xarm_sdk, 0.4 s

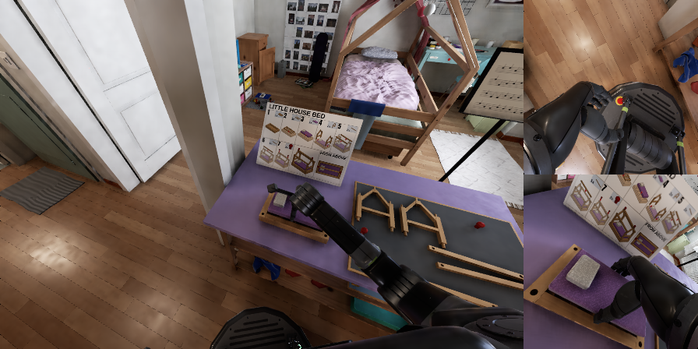R 464 -198 827, 3 6 -100, 88 -48 0, 96, tips 15 -9 124, 21 102 124, 4 102 125, -13 102 122, -30 107 101. L 69 259 510, -6 -76 -65, -42 -57 71, 60, tips 15 -9 124, 21 -84 126, 4 -84 125, -12 -85 122, -28 -87 109. Base. Head -8 46. Camera 73 -11 1437, 68 -10 -73, -14 -99 0
right.set_servo_cartesian([463.8, -198.4, 827.0, 179.8, -3.8, 61.5])
right.set_gripper_position(850)
right.move_thumb(15.5, -9.1, 123.7)
right.move_index(20.7, 102.2, 124.4)
right.move_middle(3.8, 101.6, 125.1)
right.move_ring(-12.6, 102.3, 121.5)
right.move_little(-29.5, 106.8, 100.8)
left.set_servo_cartesian([68.9, 258.9, 510.0, 132.5, -16.7, -19.5])
left.set_gripper_position(533)
left.move_thumb(14.8, -9.2, 124.2)
left.move_index(21.0, -84.5, 125.7)
left.move_middle(4.1, -84.2, 125.4)
left.move_ring(-12.4, -84.9, 121.6)
left.move_little(-27.9, -86.9, 109.0)
base.move(0.0, 0.0, 0.0)
head.move(-8.0, 46.0)

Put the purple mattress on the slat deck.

right.set_servo_cartesian([464.0, -197.4, 818.5, 180.1, -3.2, 61.5])
right.set_gripper_position(719)
right.move_thumb(14.8, 8.6, 126.4)
right.move_index(20.6, 94.4, 125.8)
right.move_middle(4.0, 93.1, 125.2)
right.move_ring(-12.5, 101.4, 121.7)
right.move_little(-29.9, 107.9, 99.7)
left.set_servo_cartesian([68.8, 259.1, 509.9, 132.5, -16.6, -19.5])
left.set_gripper_position(535)
left.move_thumb(14.8, -8.9, 124.2)
left.move_index(21.0, -84.3, 125.6)
left.move_middle(4.1, -84.0, 125.4)
left.move_ring(-12.5, -84.7, 121.6)
